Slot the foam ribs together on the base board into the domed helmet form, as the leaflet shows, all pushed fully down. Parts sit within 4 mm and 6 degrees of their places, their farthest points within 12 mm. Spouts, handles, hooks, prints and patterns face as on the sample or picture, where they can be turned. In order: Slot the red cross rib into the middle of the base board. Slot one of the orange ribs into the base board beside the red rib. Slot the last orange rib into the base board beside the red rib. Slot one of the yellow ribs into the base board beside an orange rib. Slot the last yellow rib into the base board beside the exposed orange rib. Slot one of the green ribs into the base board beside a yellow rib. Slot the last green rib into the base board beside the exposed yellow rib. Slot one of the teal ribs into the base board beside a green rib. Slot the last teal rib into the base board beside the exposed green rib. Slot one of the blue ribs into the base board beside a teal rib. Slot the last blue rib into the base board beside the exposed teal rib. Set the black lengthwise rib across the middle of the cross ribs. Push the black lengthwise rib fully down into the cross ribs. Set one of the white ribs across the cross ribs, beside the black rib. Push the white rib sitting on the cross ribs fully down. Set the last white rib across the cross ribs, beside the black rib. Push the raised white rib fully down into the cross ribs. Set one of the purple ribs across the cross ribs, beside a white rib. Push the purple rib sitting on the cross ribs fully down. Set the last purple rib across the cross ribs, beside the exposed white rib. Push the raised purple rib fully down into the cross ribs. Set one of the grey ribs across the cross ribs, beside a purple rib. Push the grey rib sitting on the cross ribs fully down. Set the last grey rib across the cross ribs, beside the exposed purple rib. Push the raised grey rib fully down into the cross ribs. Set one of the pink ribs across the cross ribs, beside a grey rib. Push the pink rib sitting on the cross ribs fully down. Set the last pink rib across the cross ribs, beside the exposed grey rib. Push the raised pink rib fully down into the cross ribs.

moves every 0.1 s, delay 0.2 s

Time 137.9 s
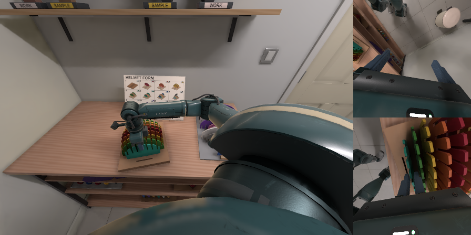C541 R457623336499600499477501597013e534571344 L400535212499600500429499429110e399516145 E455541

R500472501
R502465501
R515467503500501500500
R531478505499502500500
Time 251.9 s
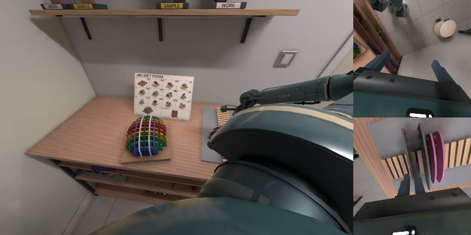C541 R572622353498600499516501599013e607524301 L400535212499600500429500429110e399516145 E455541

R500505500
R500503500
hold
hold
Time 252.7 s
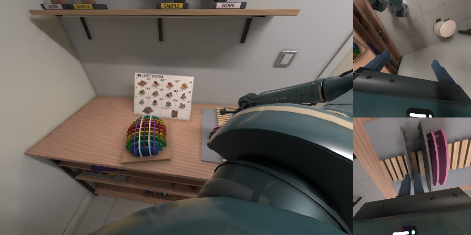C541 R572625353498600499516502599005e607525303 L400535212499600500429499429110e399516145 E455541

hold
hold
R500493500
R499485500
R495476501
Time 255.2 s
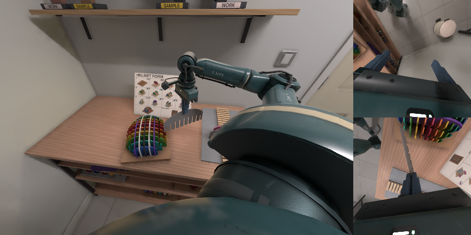C541 R503588360499600499445500583003e577549338 L400535212499600500429499429110e399516145 E455541

R466501503500482500500
R465500502500482500500
R465500502501482500500
R465501502500482501500
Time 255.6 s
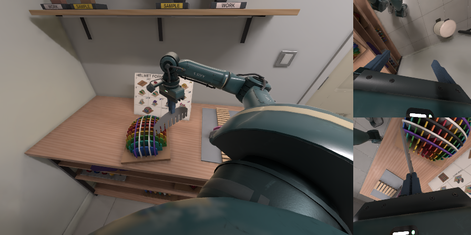C541 R490589361500600499427500568003e562553345 L400535212499600500429499429110e399516145 E455541

R465501502500482501500e468501507
R465500503500481500500e469495506
R465500503501481500500e467494505
R465500502501482500500
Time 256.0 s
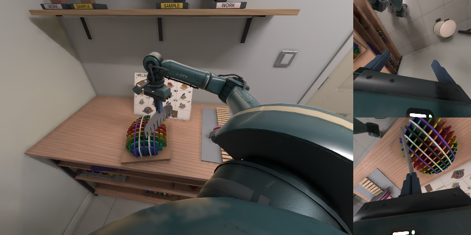C541 R474589362500600499409500542003e547554348 L400535212499600500429499429110e399516145 E455541

R465501502500482500500
R465500503500482501500
R465500503501481501500
R466500502501482500500
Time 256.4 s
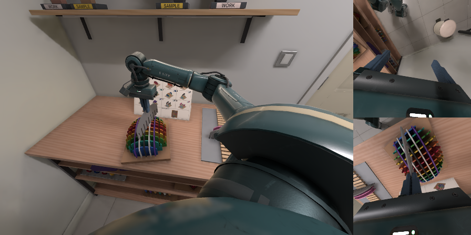C541 R458589363499600499401499517003e533553348 L400535212499600500429499429110e399516145 E455541

R465501502500482500500
R466503503500485500500
R470506502501489500500
R479509501501493501500
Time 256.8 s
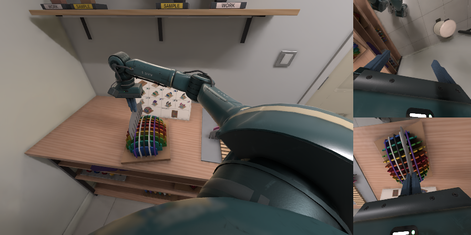C541 R444590364500600500400500493003e518551346 L400535212499600500429499429110e399516145 E455541

R489511501
R496509501
R499505500
hold
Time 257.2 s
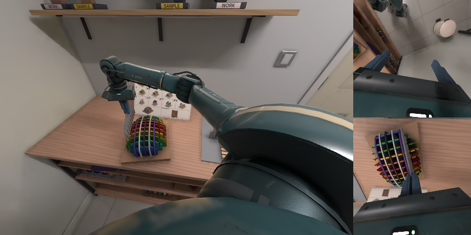C541 R439593364499600500401499488003e512551344 L400535212499600500429499429110e399516145 E455541

R500501500
hold
hold
hold
R501504501
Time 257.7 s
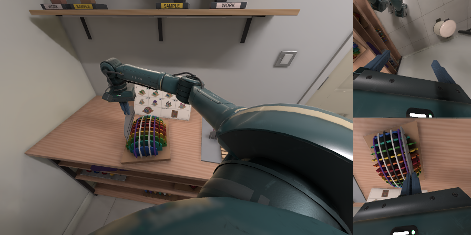C541 R439594364499600500401499489003e512552344 L400535212499600500429499429110e399516145 E455541

R501508501
R501511501
R501513501
R501520501
R500526500
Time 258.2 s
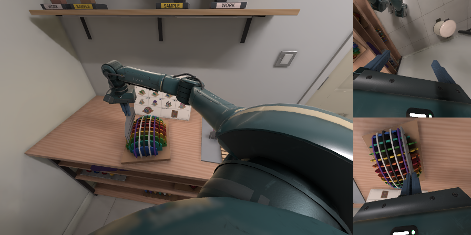C541 R440597364499600500401499489003e513554344 L400535212499600500429499429110e399516145 E455541

R501529500500501499500
R501529500
R501526500500500499500
R501522500
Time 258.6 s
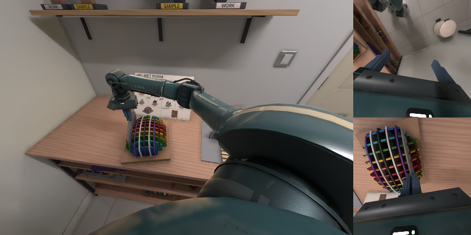C541 R439607365499600500401499489003e513558344 L400535212499600500429500429110e399516145 E455541

R501514500
hold
hold
hold
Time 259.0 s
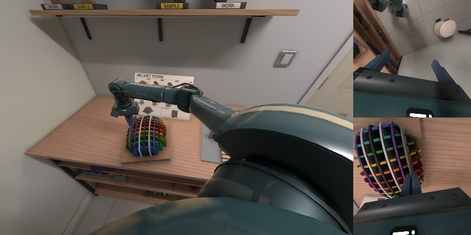C541 R439614364499600501401499489003e513560343 L400535212499600500429500429110e399516145 E455541

R501501500500500499510
hold
R501501500
hold
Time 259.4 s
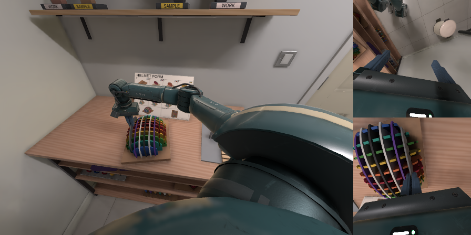C541 R440614364500600500401500489013e513561343 L400535212499600500429499429110e399516145 E455541

R500497500
R500487500
R498478500
R493482499
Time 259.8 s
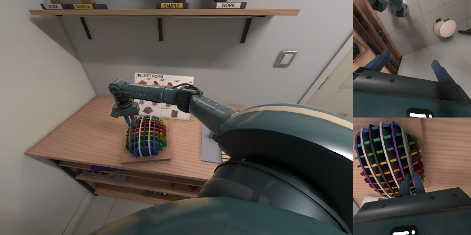C541 R440612364500600500401500489013e513560343 L400535212499600500429499429110e399516145 E455541

R489492498
R492503498
R497508500
R500512501
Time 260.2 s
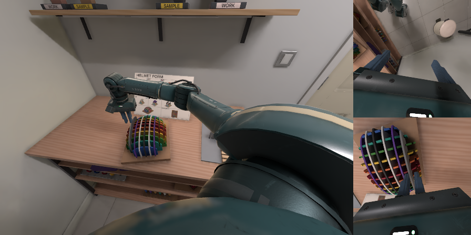C541 R437608364500600500401500489013e509557342 L400535212499600500429499429110e399516145 E455541

R499514500
R499516499
R500517500
R500517500
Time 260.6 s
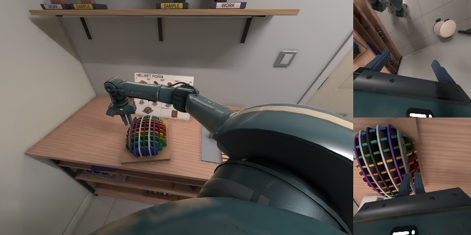C541 R436613364500600501401500489013e509560342 L400535212499600500429499429110e399516145 E455541

R500515500
R500510499
hold
hold
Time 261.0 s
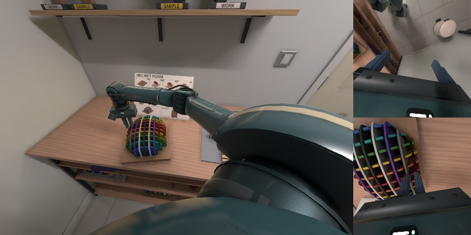C541 R436617364500600501401500489013e508561341 L400535212499600500429500429110e399516146 E455541

hold
hold
hold
R500497499
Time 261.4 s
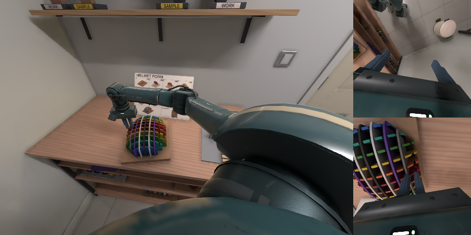C541 R436618364500600501401500489013e508561341 L400535212499600500429500429110e399516145 E455541

R501489500
R506475500
R513468500500501501500
R526476500500507500500
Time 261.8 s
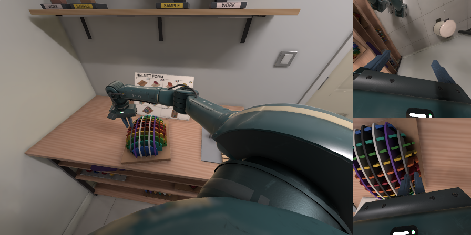C541 R437613364500600501401500489013e510559342 L400535212499600500429500429110e399516145 E455541

R538491500499514500500
R545499500499518500500
R546500500499519500500
R545500499500518500500e545505503
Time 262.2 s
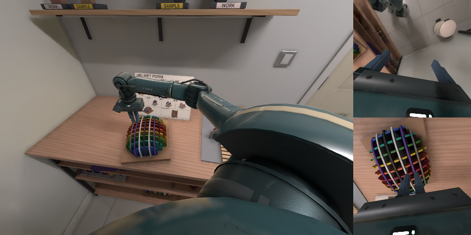C541 R452607364499600500400499506013e526558347 L400535212499600500429500429110e399516145 E455541

R545500499500518500500
R546500500499518500500
R545500500499518500500
R546500500499518499500
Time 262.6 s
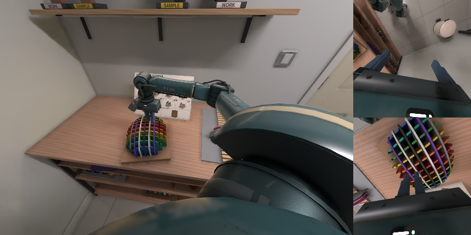C541 R471606364499600500405499533013e545559347 L400535212499600500429500429110e399516145 E455541

R545499500500518500500
R545499500500518500500
R545500500499518500500
R545500500499518500500
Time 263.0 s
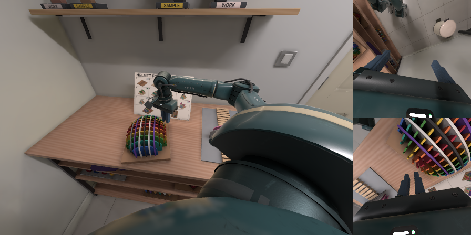C541 R493606364499600500420499560013e564556343 L400535212499600500429500429110e399516145 E455541

R546500500500519500500
R546500500500518499500
R545499499499518499500
R546499500500518500500
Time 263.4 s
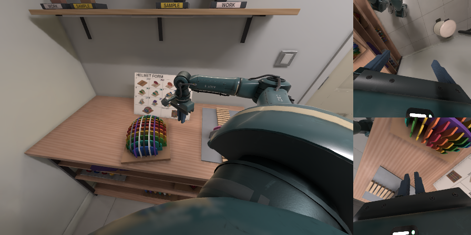C541 R510607364499600499436500577013e581549336 L400535212499600500429500429110e399516145 E455541

R546500500500518500500
R546500499500518500500
R546499500500518500500
R545499500500518500500
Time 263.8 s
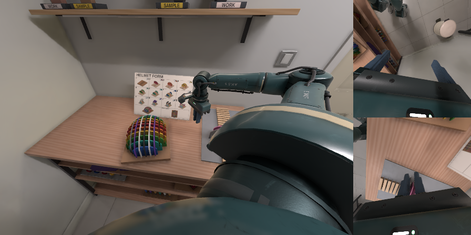C541 R530607364499600499460500591013e594538325 L400535212499600500429500429110e399516145 E455541

R546500500499518500500
R546500499499518500500
R546500499500518500500
R546499500500518499500e511486477
